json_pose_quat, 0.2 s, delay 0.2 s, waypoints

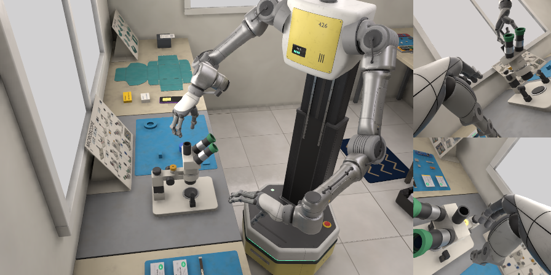R 617 -208 1057, 2 -1 -100, 100 -2 2, 57, tips 13 14 134, 25 87 135, 7 87 135, -11 44 71. L 672 157 928, 30 -68 -67, -27 61 -75, 104, tips 9 10 133, 25 -112 135, 6 -113 135, -11 -113 131. Base. Camera 1396 696 1891, -57 -57 -59, -71 70 1
{"right": {"position": [0.617, -0.208, 1.057], "rotation": [0.010, 0.715, 0.699, 0.002], "gripper": 0.057, "thumb": [0.013, 0.014, 0.134], "index": [0.025, 0.087, 0.135], "middle": [0.007, 0.087, 0.135], "ring": [-0.011, 0.044, 0.071]}, "left": {"position": [0.672, 0.157, 0.928], "rotation": [0.085, -0.189, 0.893, -0.399], "gripper": 0.104, "thumb": [0.009, 0.010, 0.133], "index": [0.025, -0.112, 0.135], "middle": [0.006, -0.113, 0.135], "ring": [-0.011, -0.113, 0.131]}, "base": [0.000, 0.000, 0.000]}

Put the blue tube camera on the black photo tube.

{"right": {"position": [0.546, -0.306, 0.980], "rotation": [0.002, 0.605, 0.796, 0.003], "thumb": [0.012, 0.014, 0.134], "index": [0.026, 0.087, 0.135], "middle": [0.007, 0.088, 0.135], "ring": [-0.011, 0.044, 0.070]}, "left": {"rotation": [0.086, -0.189, 0.894, -0.398], "middle": [0.007, -0.113, 0.135]}}
